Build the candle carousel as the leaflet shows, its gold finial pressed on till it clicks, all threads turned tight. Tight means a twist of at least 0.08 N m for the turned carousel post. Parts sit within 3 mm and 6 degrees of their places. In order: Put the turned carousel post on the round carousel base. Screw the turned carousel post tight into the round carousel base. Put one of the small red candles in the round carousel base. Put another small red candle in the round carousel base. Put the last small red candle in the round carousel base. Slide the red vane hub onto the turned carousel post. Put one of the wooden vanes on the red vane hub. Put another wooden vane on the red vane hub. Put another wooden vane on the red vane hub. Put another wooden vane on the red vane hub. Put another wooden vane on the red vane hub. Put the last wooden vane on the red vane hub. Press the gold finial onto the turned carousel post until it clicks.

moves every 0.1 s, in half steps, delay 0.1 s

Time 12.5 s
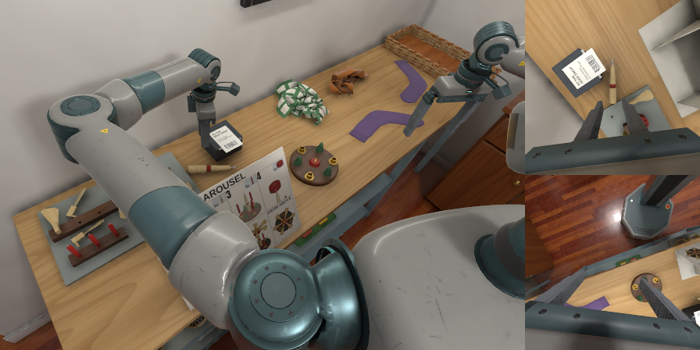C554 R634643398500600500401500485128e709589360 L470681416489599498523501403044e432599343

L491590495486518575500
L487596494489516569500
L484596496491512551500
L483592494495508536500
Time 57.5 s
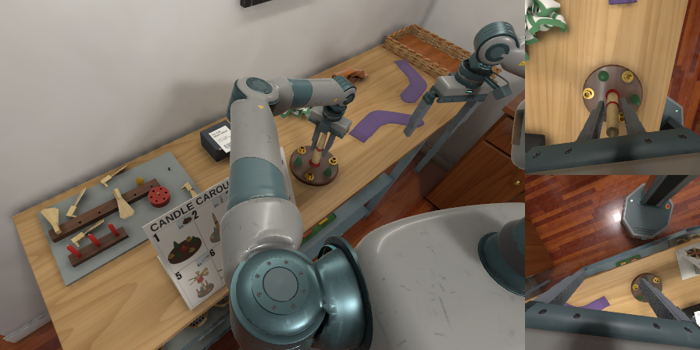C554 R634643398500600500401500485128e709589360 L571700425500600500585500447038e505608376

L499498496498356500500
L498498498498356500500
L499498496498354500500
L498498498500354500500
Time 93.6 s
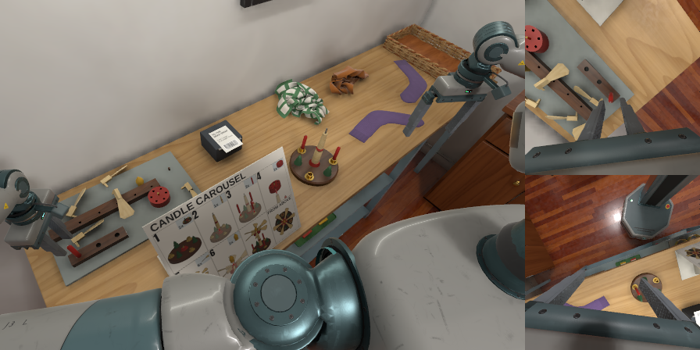C554 R634643398500600500401500485128e709589360 L387694330500600500503500400036e405597252

hold
L504496501
hold
hold
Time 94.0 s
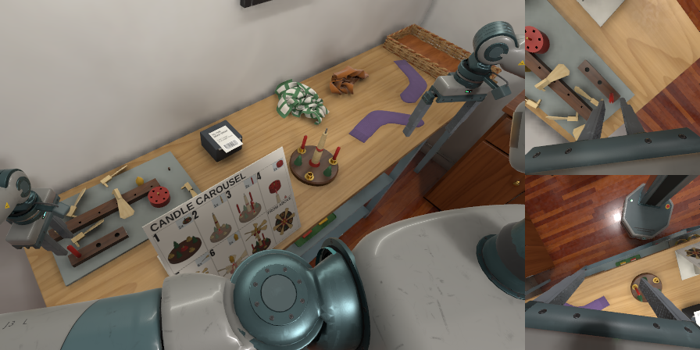C554 R634643398500600500401500485128e709589360 L387694330500600500503500400036e404597252

hold
L502518500
L502540502
L502554502
L502554502
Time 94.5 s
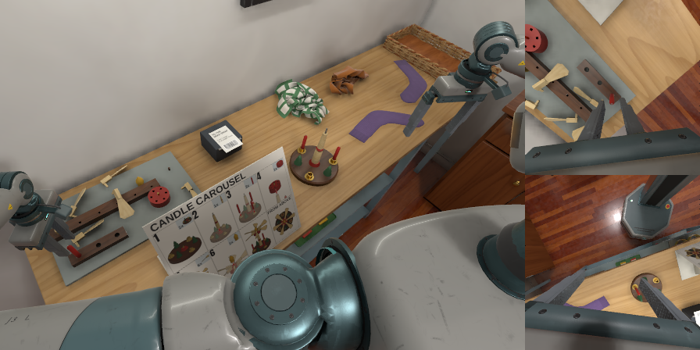C554 R634643398500600500401500485128e709589360 L387698331500600500503500400036e404597254

L500538500
hold
L502504498
L502498498502500500473
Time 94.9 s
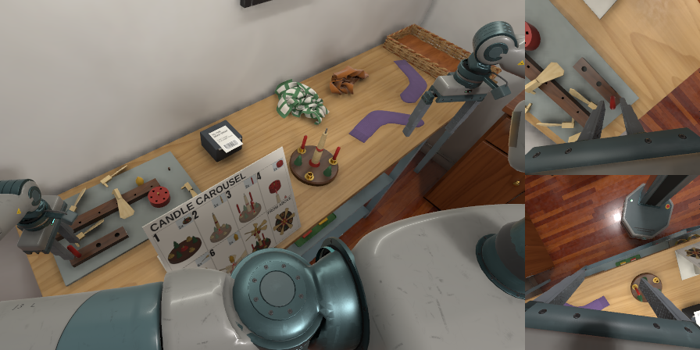C554 R634643398500600500401500485128e709589360 L387704331500600500503500400036e404597257

hold
L502498498
hold
hold
hold
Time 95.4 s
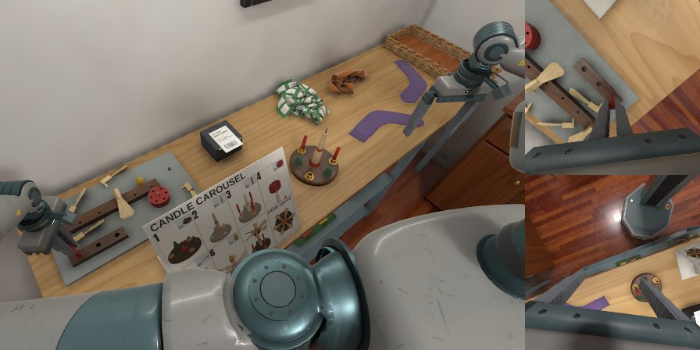C554 R634643398500600500401500485128e709589360 L387704331500600501503501400012e404597257

L502476498
L502452498
L502414498e506500471
L508388501e506500469
L532378518e504500482
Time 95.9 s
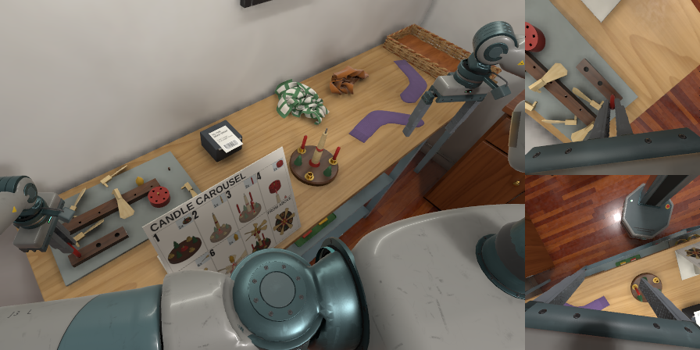C554 R634643398500600500401500485128e709589360 L387698331500600501503501400012e404597254

L561386538e499498510
L596420565
L622454583
L637480593
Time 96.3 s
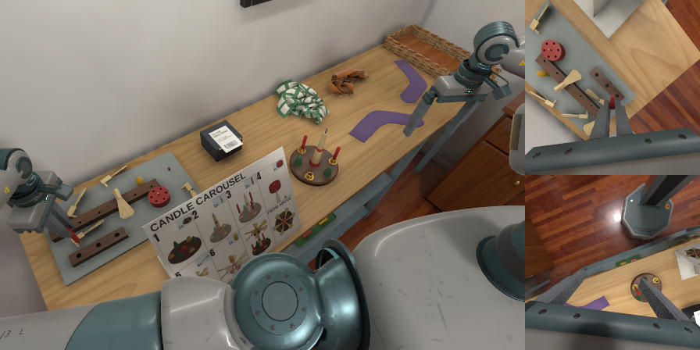C554 R634643398500600500401500485128e709589360 L394681336500600501503501400012e404597253

L645492596
L647494596e494484622
Re500496500 L647496596e503480633
L647496596e510482640
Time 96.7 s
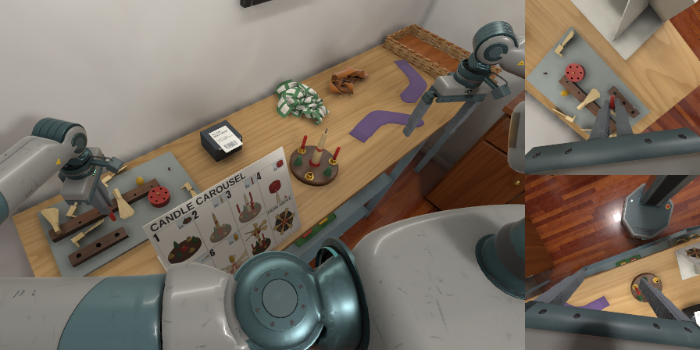C554 R634643398500600500401500485128e709589360 L416679351499600500503500400012e403595268

L646496598e517484647
L646496598e528486655
L646496598e538486658
L645496596e546486655
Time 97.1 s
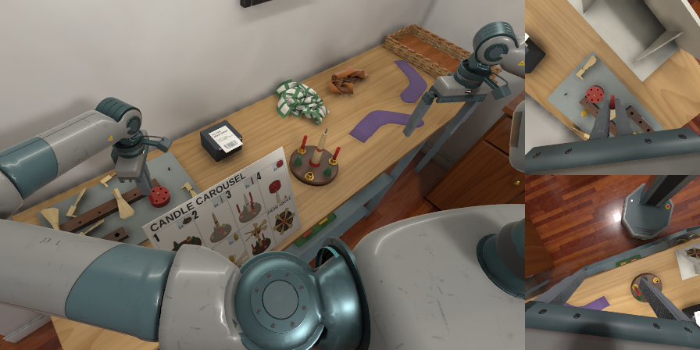C554 R634643398500600500401500485128e709589360 L439678367499600500503500400012e405592291

L645496596
L645496596
L647496596
L647496596e589494649
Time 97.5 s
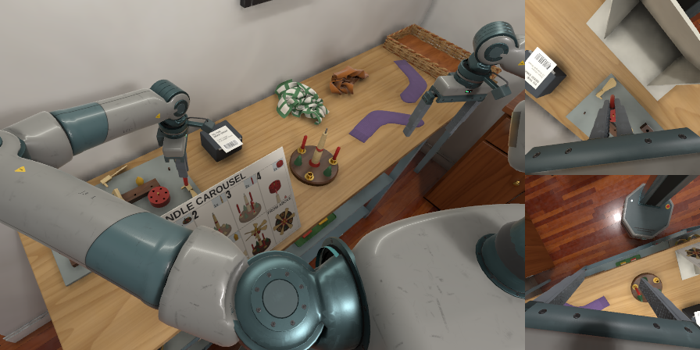C554 R634643398500600500401500485128e709589360 L462678382499600500503500400012e413590315

L647498596
L644496598
L644496598
L645496596
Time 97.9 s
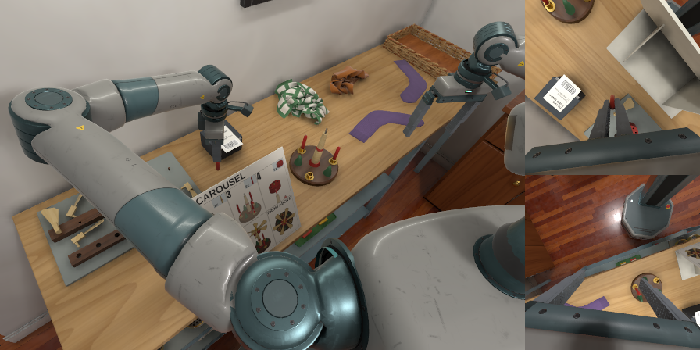C554 R634643398500600500401500485128e709590360 L485678398500600500503500400012e428589338

L645496596
L645496594
L648496588e642508598
L655496565
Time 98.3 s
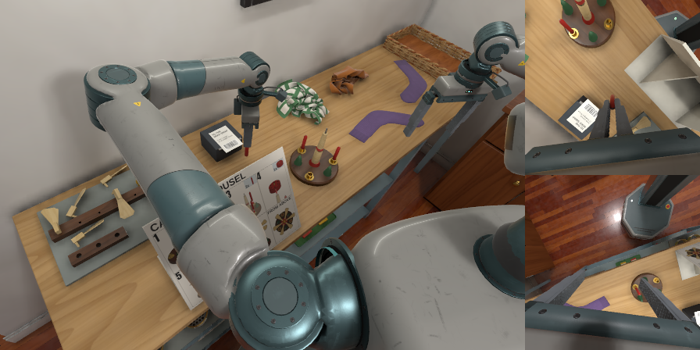C554 R634643398500600500401500485128e709589360 L508678414500600500503500400012e448591357

L660496537
L662496495
L661496461
L658496436
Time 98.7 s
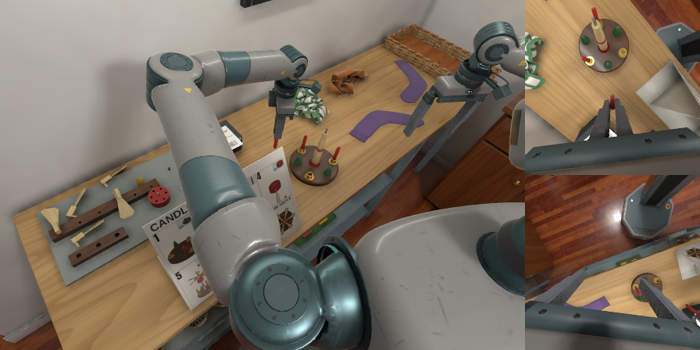C554 R634643398500600500401500485128e709589360 L530678422500600500503500400012e469591369

L649500427
L624514434
L594534448
L557556467e549532513
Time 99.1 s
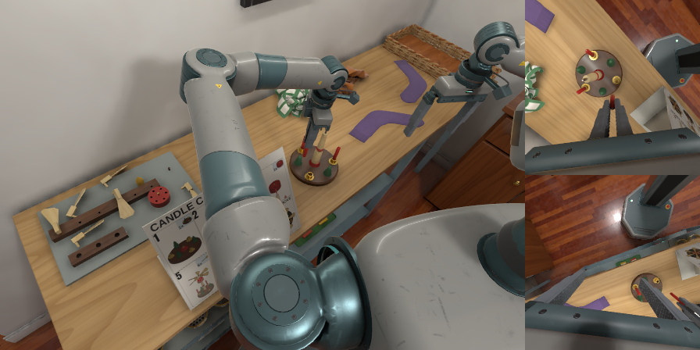C554 R634643398500600500401500485128e709589360 L557678412499600501503501400012e483592374

L526572483
L507574493
L501568496
L499548496
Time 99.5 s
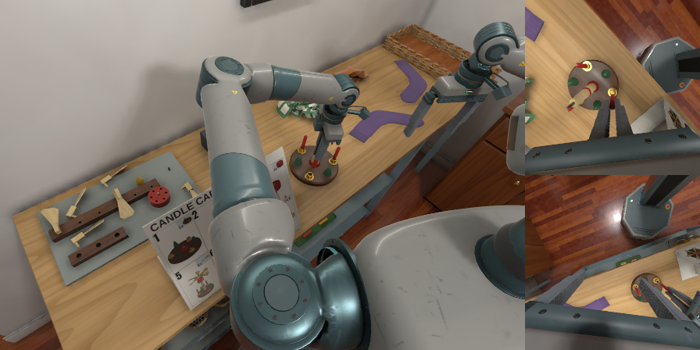C554 R634643398500600500401500485128e708590360 L564686408499600500503500400012e489597375

L498526498
hold
hold
hold
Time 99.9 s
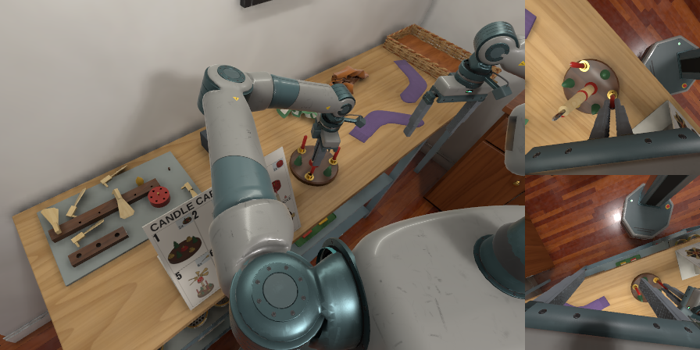C554 R634643398500600500401500485128e709590360 L565694408500600501503501400012e490601375

hold
hold
L496498497
L495498495
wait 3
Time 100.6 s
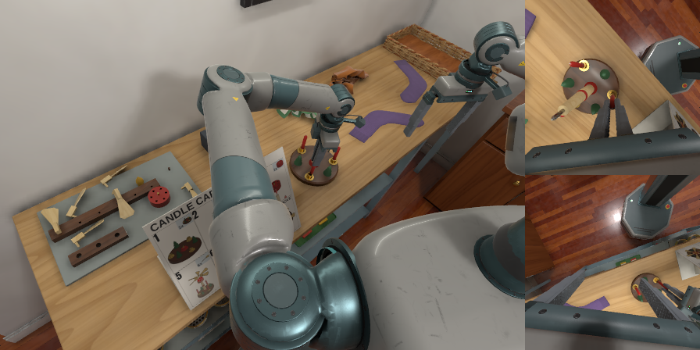C554 R634643398500600500401500485128e709590360 L564694408500600501503501400012e489601375

hold
Re500494502 L498506500
L498514500
L498520500
L496524499
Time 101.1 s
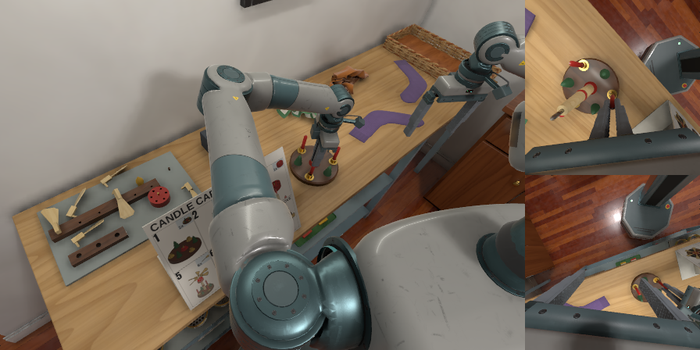C554 R634643398500600500401500485128e709589360 L564695408500600500503500400012e490601375

L496526497
L498524498
L498518498
hold
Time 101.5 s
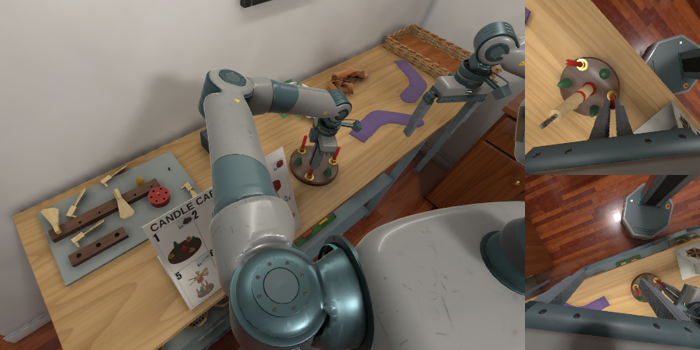C554 R634643398500600500401500485128e709589360 L564699408500600500503500400012e490604375

hold
hold
hold
L498498498500500500518
hold
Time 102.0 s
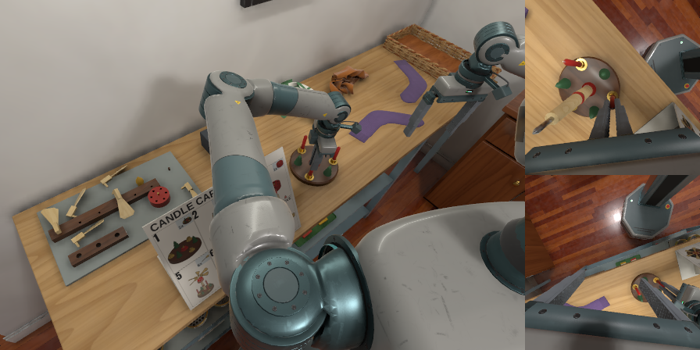C554 R634643398500600500401500485128e709589360 L564701408500600501503501400012e491604375

hold
hold
L499486496
L498466498
L493440491500502500540
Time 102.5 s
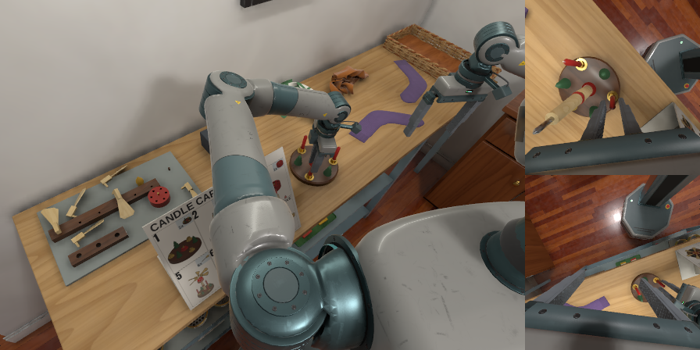C554 R634643398500600500401500485128e709589360 L564700408500600500503500400030e491604375

L481418477500504500540
L452422484500508500540
L416446511500514500520
L385474545500518500500
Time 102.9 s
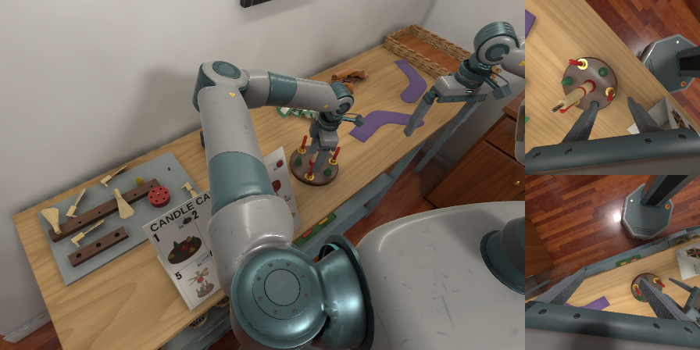C554 R634643398500600500401500485128e709589360 L562690406500600501501501400070e486597374

L369490571498522500500
L362498579498522500500
L356502570500524500500
L350504539500524500500
